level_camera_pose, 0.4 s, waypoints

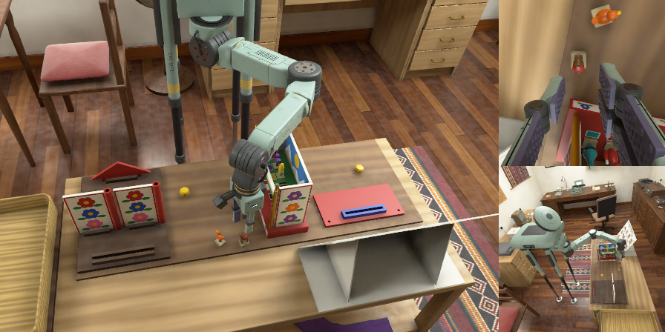R 30 928 655, 0 100 2, -45 -1 89, 32. Base. Camera 1782, 3 74 68, 100 -5 0
R508732414500600502455499589032 B500500500

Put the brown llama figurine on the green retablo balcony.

R508753413501600500456500590032
